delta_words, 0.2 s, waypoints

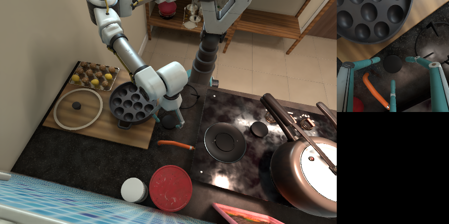R 21 709 332, 0 100 0, 98 0 21, 88, tips 0 -51 200, 44 25 200, -43 25 200. Base. Camera 759, 2 89 46, 100 -2 0

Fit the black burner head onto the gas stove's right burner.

R down 30 near 1 tipaway 0 close 6t500504500i497498500m503498500 B501500500
